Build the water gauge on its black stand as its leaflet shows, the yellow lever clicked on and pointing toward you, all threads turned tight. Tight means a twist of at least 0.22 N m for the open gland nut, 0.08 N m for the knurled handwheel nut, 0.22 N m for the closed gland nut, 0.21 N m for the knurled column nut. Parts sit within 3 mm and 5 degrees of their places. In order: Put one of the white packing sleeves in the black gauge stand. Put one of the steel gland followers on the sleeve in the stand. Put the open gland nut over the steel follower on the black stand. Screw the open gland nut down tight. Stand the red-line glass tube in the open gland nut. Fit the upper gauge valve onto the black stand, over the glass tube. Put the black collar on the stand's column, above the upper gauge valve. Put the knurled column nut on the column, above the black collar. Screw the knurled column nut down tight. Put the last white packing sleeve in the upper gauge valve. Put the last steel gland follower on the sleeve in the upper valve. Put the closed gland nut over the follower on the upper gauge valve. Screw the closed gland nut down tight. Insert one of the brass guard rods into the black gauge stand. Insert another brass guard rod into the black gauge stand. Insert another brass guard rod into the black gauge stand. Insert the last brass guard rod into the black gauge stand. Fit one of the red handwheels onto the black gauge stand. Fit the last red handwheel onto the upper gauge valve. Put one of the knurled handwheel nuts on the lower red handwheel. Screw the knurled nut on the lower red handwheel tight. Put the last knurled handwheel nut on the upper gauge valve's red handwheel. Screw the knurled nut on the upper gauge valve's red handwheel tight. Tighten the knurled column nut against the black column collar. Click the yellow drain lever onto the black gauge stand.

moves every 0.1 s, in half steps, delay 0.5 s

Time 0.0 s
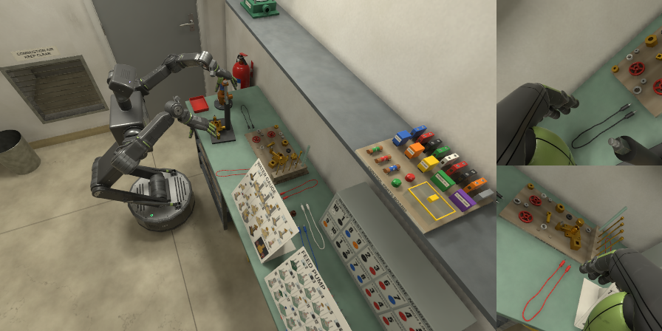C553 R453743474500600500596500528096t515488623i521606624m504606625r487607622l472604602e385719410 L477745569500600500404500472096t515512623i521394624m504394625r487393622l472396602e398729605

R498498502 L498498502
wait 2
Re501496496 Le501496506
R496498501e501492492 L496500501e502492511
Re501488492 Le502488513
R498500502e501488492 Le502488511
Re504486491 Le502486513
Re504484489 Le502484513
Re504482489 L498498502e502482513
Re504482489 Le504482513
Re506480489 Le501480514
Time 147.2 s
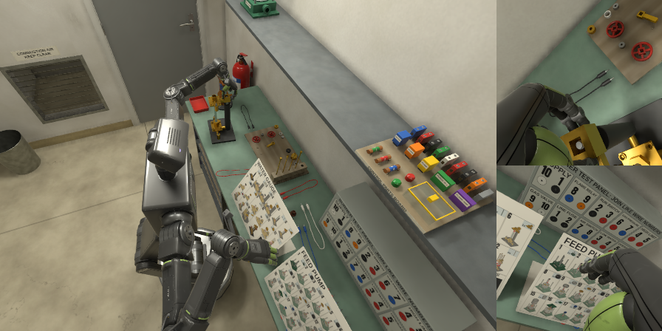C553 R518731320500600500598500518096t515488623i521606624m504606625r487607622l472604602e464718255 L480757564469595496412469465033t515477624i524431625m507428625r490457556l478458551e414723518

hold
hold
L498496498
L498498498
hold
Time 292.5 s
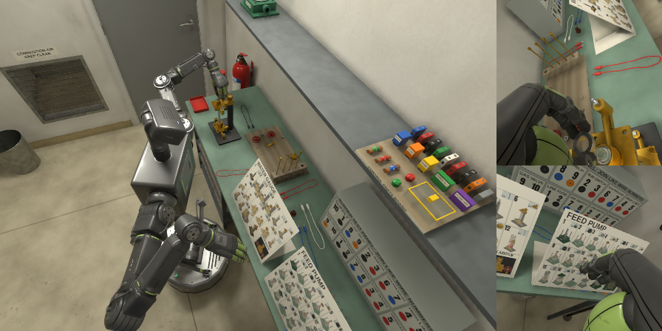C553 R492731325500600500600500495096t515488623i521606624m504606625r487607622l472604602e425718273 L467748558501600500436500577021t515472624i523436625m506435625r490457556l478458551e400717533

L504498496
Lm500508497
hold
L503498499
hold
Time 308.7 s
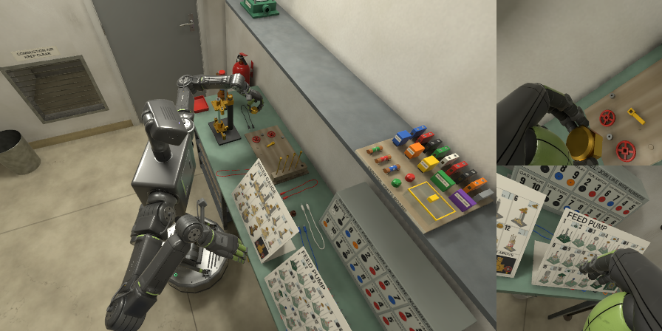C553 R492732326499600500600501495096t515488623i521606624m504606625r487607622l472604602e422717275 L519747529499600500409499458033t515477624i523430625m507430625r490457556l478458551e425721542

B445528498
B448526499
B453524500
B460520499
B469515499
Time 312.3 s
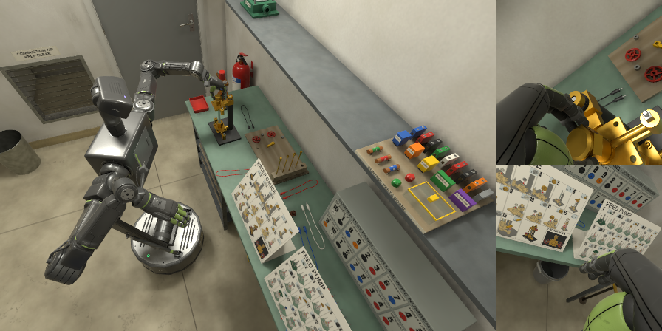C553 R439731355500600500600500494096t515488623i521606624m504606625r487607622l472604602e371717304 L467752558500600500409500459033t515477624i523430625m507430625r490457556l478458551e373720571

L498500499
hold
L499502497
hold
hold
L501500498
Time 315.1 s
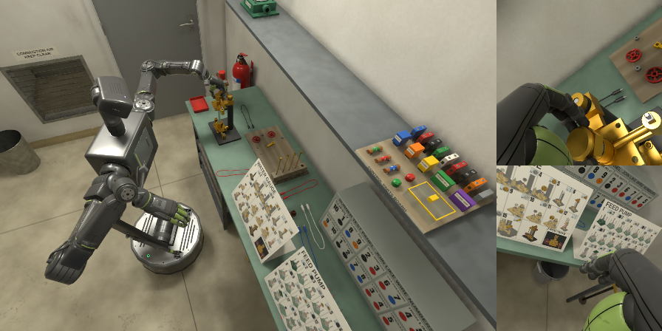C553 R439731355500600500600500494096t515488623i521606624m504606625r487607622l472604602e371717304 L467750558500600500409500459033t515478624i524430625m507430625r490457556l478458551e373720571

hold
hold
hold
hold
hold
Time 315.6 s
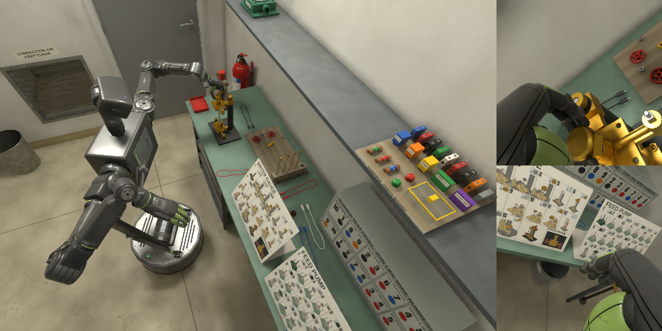C553 R439731355500600500600500494096t515488623i521606624m504606625r487607622l472604602e371717304 L467751558503600504409504459033t515478624i524430625m507430625r490457556l478458551e372720571

hold
L501504503
L499504502
hold
L498498499
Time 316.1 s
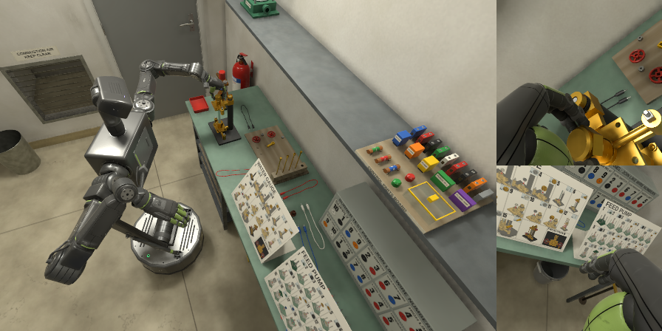C553 R439731355500600500600500494096t515488623i521606624m504606625r487607622l472604602e371717304 L467752558502600503409504459033t516478624i524430625m507430625r490457556l478458551e372720571

L499496497
hold
L502498496
L502498496
hold
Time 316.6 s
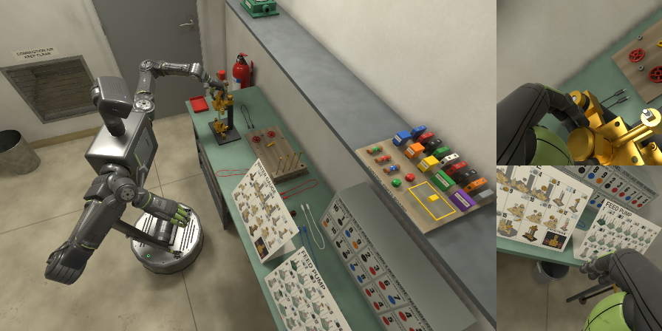C553 R439731355500600500600500494096t515488623i521606624m504606625r487607622l472604602e371717304 L467753559502600503409503459033t516478624i524430625m507430625r490457556l478458551e372720571

L502496501t500482496i498508498
hold
hold
L500498500
L498498499
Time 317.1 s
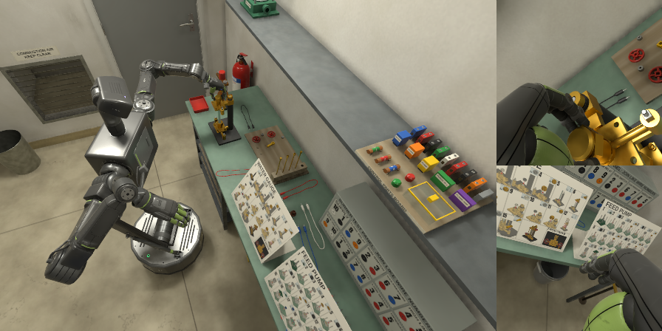C553 R439731355500600500600500494096t515488623i521606624m504606625r487607622l472604602e371717304 L467753558502600504409503459033t516478624i524430625m507430625r490457556l478458551e372720571

hold
hold
L500502500
L500508500
L500510500
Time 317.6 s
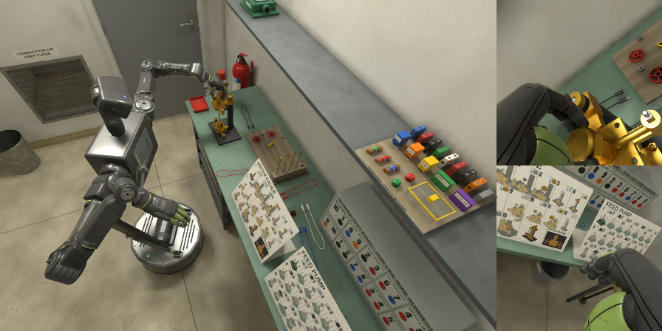C553 R439731355500600500600500494096t515488623i521606624m504606625r487607622l472604602e371717304 L467753558502600503409503459033t516478624i523430625m507430625r490457556l478458551e372720571

L500510500
hold
hold
hold
L501504503499538502500
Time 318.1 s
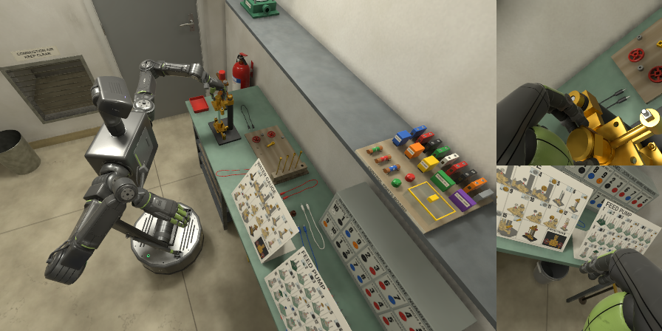C553 R439731355500600500600500494096t515488623i521606624m504606625r487607622l472604602e371717304 L467753558502600503409504459033t515478624i523430625m507430625r490457556l478458551e372720571

L500504500499576502500
L499504502500590500500e481506497
L499504502498590499500t499482496m500507498
L502504501498592499500
L502504501498596499500
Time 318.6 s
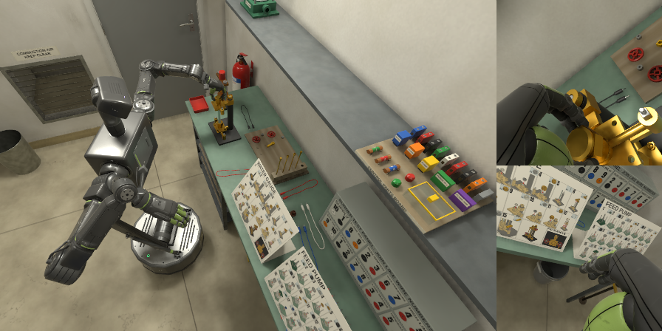C553 R439731355500600500600500494096t515488623i521606624m504606625r487607622l472604602e371717304 L467754558502600503407503463033t515478624i523430625m507431625r490457556l478458551e370719571

L502504501498570499500
L502504501498530499500
L502502501500508500500
hold
L502504501t499484496m499507498
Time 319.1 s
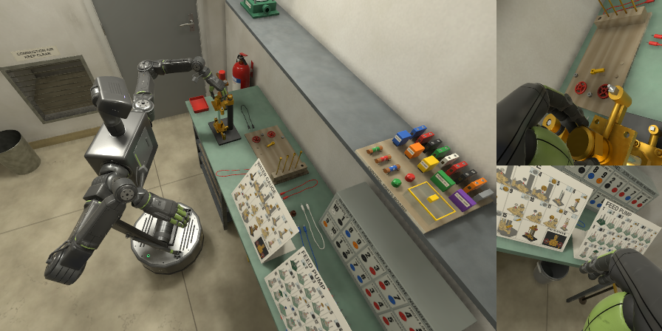C553 R439731355500600500600500494096t515488623i521606624m504606625r487607622l472604602e371717304 L467754558503600501410502543033t516478624i523430625m507430625r490457556l478458551e373722571

Lt499493499i500503500m500503500
Lt500501500i500499500m500499500
Lt500503500i500497500m500497500
Lt500504500i500495500m500495500
Lt500504500i500494500m500493500r500502502l500501501
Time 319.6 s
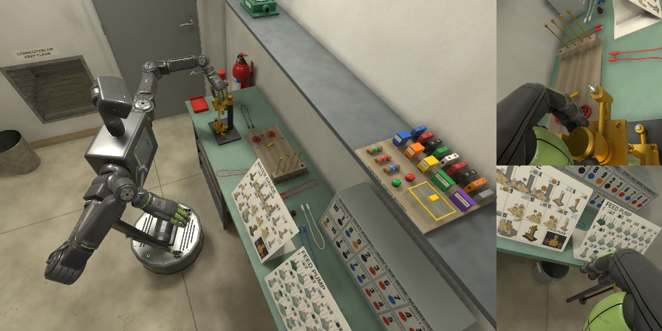C553 R439731355500600500600500494096t515488623i521606624m504606625r487607622l472604602e371717304 L467754558504600500422503562033t516478624i523430625m507430625r490457556l478458551e375722572

Lt499503500i500496500m500495500r500502506l501502505
Lr500500505l500502504
Lr500501504l501502506
L499490497r500500502
L498482499r500500502l501501504
L500472500r500500502
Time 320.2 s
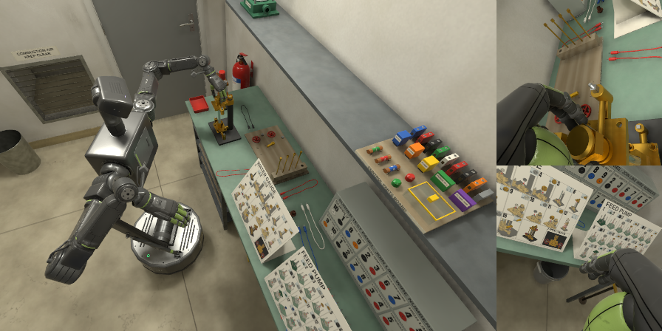C553 R439731356500600499600500494096t515488623i521606624m504606625r487607622l472604602e371717304 L467755558504600500422503562045t516483624i523424625m507423625r490459558l478459552e375722572

L501464498r500500502
L501466498r500500502
L499474497r500500502
L498484499
hold
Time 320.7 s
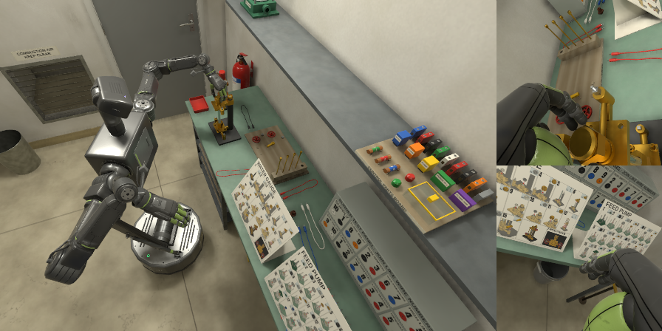C553 R439731355500600499600500494096t515488623i521606624m504606625r487607622l472604602e371717304 L467752558504600500422503562046t515484624i523423625m507423625r490459563l479461559e376722572

hold
hold
hold
hold
L502500496
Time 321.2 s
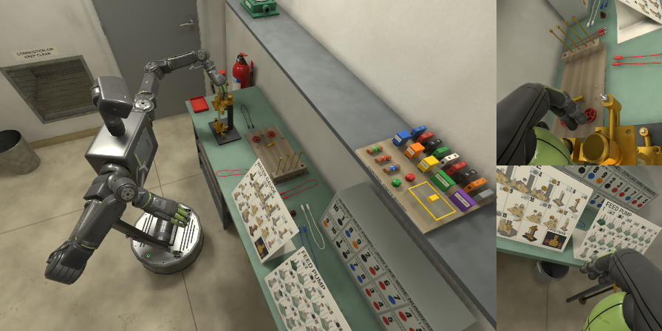C553 R439731355500600500600500494096t515488623i521606624m504606625r487607622l472604602e371717304 L467746558504600500422503562046t515484624i523423625m507423625r490459566l479461559e378722572

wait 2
L498498499
Lt508496501i501493501m499498501
Lt535478496i502480499m499485503r500502509l500500502
Lt551456482i503451486m499460500r498488539l499498520
Lt545438465i503444475m499442488r493443553l491471543
Lt512432455i501456474m498442475r492399525l480428532
Lt491450463r495411499l482422509
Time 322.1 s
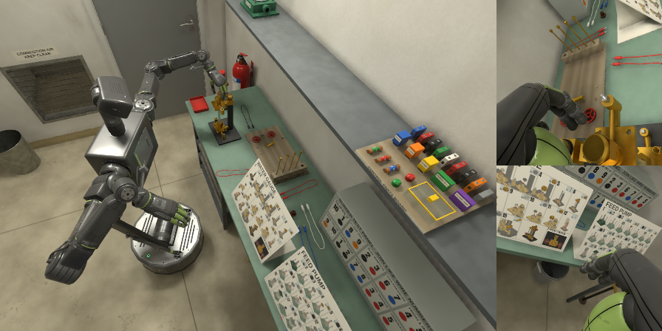C553 R439731355500600500600500494096t515488623i521606624m504606625r487607622l472604602e371717304 L467746558504600500422503562046t515484624i523423625m507423625r490459566l479461559e378722572

Lt490476481l486446487
Lt492494497i498503504m500499499
Lt497509508i492528522m499526517r500513508l499500499
Lt490523513i491562530m500579515r503559515l504529513
Lt480538511i493580522m501601478r506593487l514567503
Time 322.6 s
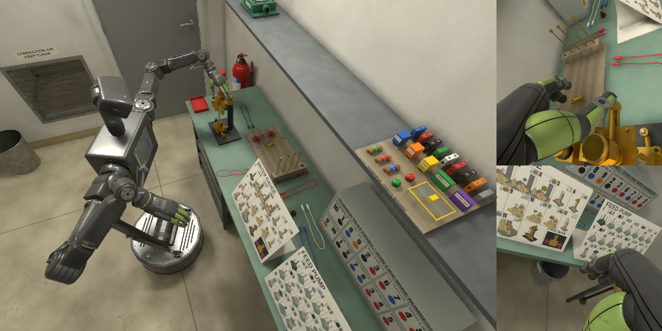C553 R439731355500600500600500494096t515488623i521606624m504606625r487607622l472604602e371717304 L467746558504600500422503562038t571413585i527361602m505357612r483387619l466416605e378722572

Lt468546499i498563507m502577457r506581454l518573475
Lt473535493i501540496m502532458r504542448l512549459
Lt481522493l507517468
Lt492506497m501502493r500500492
Lt496504498m500501495r500500498l501500495
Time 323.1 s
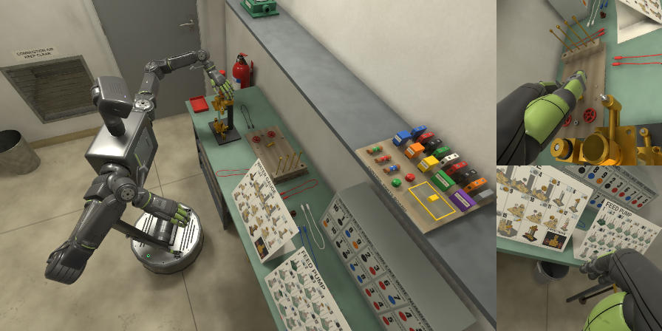C553 R439731355500600500600500494096t515488623i521606624m504606625r487607622l472604602e371717304 L467746558504600500422503562000t554412586i518398625m504401625r485397620l461398600e378722572

L495486502497500496500i500503499l500499496
L488470505494498495500
L478478514489496490500
L468502520486494484500i500500501e445504495
L467520522487494485500
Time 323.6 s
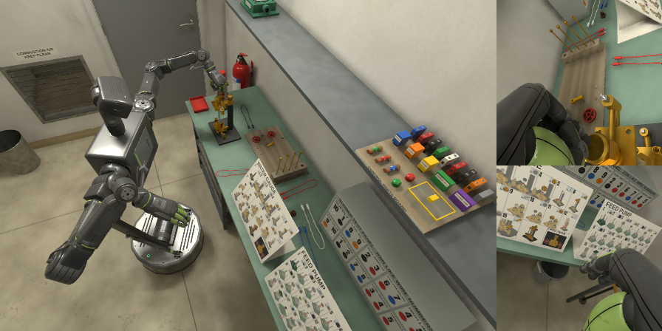C553 R439731355500600500600500494096t515488623i521606624m504606625r487607622l472604602e371717304 L467746558504600500422503562000t522453581i518452624m506457577r490460567l477462563e378722572

L474526516490496488500i500498501
L487520509492498494500
hold
hold
hold
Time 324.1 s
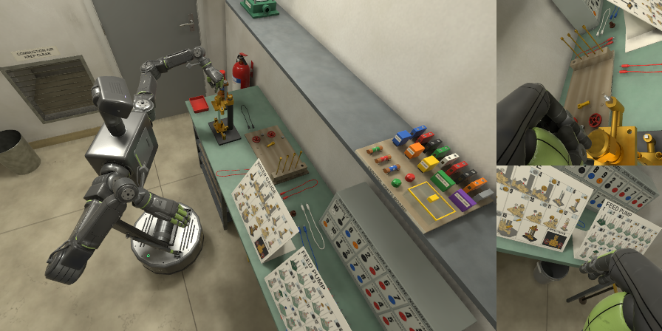C553 R439731355500600500600500494096t515488623i521606624m504606625r487607622l472604602e370717304 L462744562513599492420516559000t521456580i518454624m506457574r490460566l477461560e367723571

L497512501502500501500
L496524503
L499526502
L504522497
L508514493
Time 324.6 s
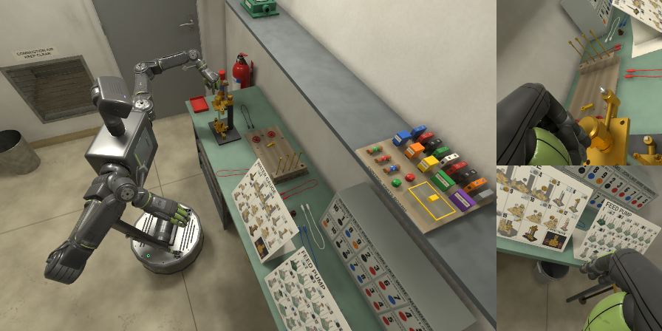C553 R439731355500600500600500494096t515488623i521606624m504606625r487607622l472604602e370717304 L460748563517598487420521557000t521456580i518452625m506457574r490460566l477461560e364723570

L515504492
L528500503
L543498512
L550498498i499496501
L548500475
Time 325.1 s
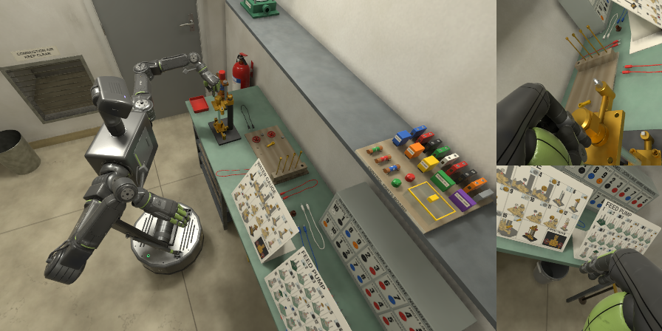C553 R439731356500600499600500494096t515488623i521606624m504606625r487607622l472604602e370717304 L460754564517598488420521557000t521456580i518452625m506457574r490460566l477461560e363723570

L528498452i498491503
L504498437t500499500i498492503
L473498442
L452496467
L445496499
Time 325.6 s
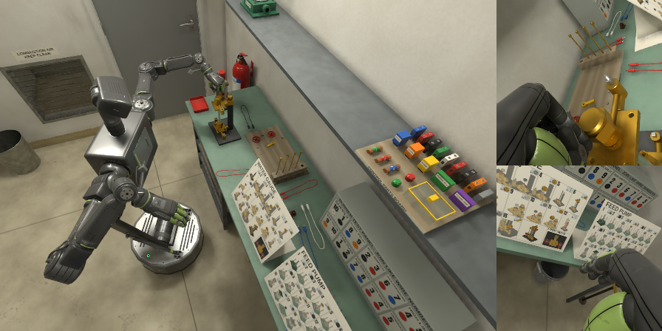C553 R439731356500600499600500494096t515488623i521606624m504606625r487607622l472604602e370717304 L469754565517598488420521556000t521457580i518457623m506457574r490460566l477461560e372724572

L455500524
L476500544
L501500556i501505499
L530500557i500503499
L551502536i500502499
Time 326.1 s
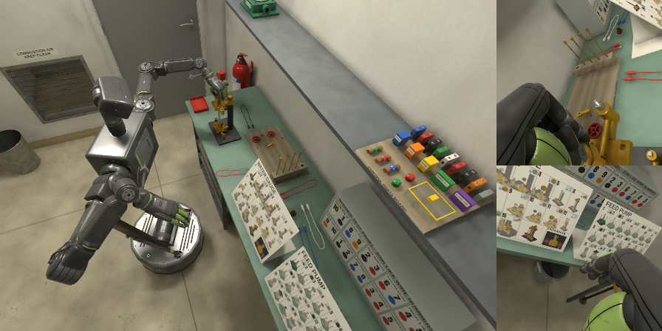C553 R439731355500600500600500494096t515488623i521606624m504606625r487607622l472604602e370717304 L466754553517598488420521557000t521456580i516446626m506457574r490460566l477461560e365723570

L558502504i499499500
L551500474i500499500
L527498451
L502496438i499497501
L472498444i499497501
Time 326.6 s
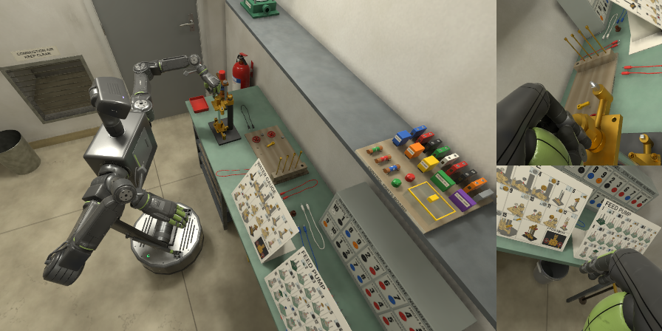C553 R438731355501600500600499494096t515488623i521606624m504606625r487607622l472604602e370717304 L463754564517598488420521557000t521456580i518456623m506457574r490460566l477461560e368723571

L450496466i499497501e456502494
L443496499
L452500525i500501500
L475502546
L501500556
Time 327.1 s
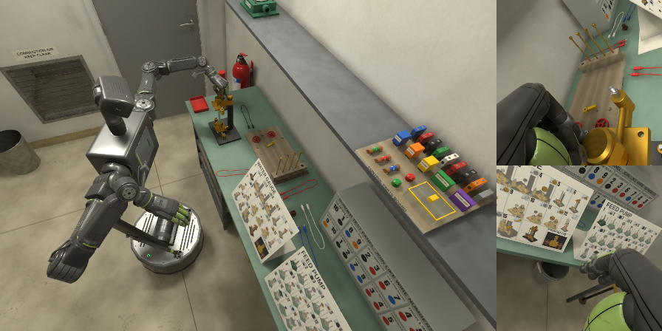C553 R440731356500600499600500494096t515488623i521606624m504606625r487607622l472604602e371718304 L472755556517598488421521557000t521456580i517453624m506457574r490460566l477461560e370723571

L530500553i500502499
L549502531
L555502501i499497501
L548500475i498494503
L527498451i498491504
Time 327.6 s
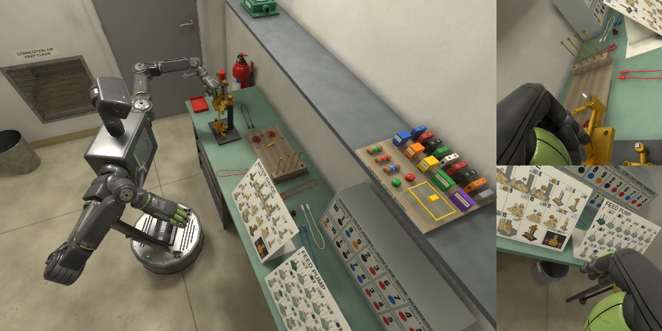C553 R438731355500600500600500494096t515488623i521606624m504606625r487607622l472604602e370717304 L460754559517598488421521557000t521456580i518453624m506457574r490460566l477461560e363723570

L503498439i498492503
L474498445i499498501
L453496468
L447498498
L455500524i500503499
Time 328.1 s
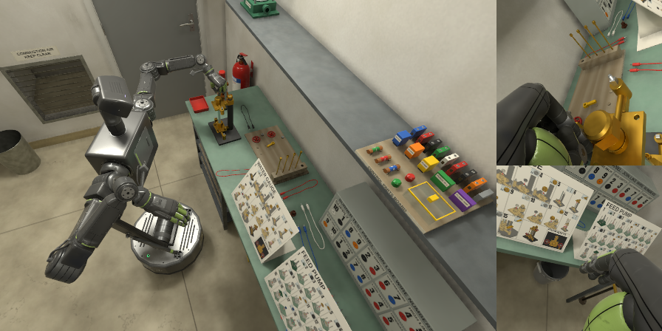C553 R439731356500600499600500494096t515488623i521606624m504606625r487607622l472604602e371718304 L471755563517598488420521556000t521456580i518455624m506457574r490460566l477461560e372724572

L475500546i500504499
L498500557i500505499
L530500553i500501500
L549502531i499498501
L555500501
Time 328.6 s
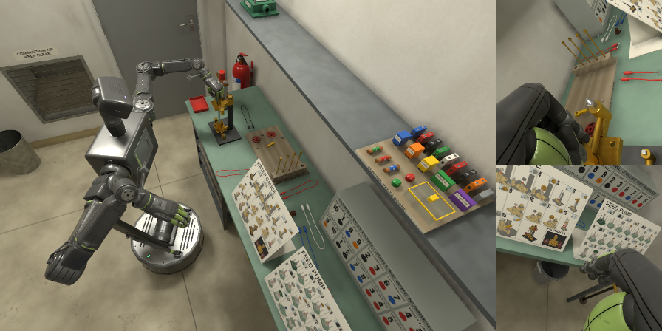C553 R439731355500600500600500494096t515488623i521606624m504606625r487607622l472604602e370717304 L463755554517598488421521557000t521456580i516447626m506457574r490460566l477461560e363723570

L549498473
L528498452i498493503
L506498438i498492503
L493498443i499497501
L490492462
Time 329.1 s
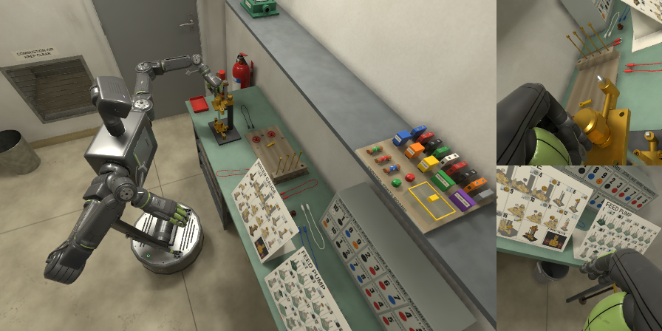C553 R439731356500600499600500494096t515488623i521606624m504606625r487607622l472604602e371717304 L466755565517598488420521557000t521456580i518458622m506457574r490460566l477461560e370723571

L491478482i500501500
L493466496i500502499e497508501
L485466517
L475472532i500501500
L468478542i500502500
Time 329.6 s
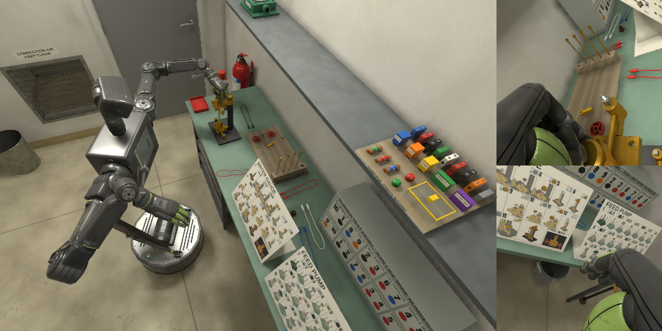C553 R439731355500600500600500494096t515488623i521606624m504606625r487607622l472604602e371718304 L471755554517598488420520557000t521456580i517450625m506457574r490460566l477461560e371723571

L466482546
L472486539i500501500
L479490530
L490494515
L496496504
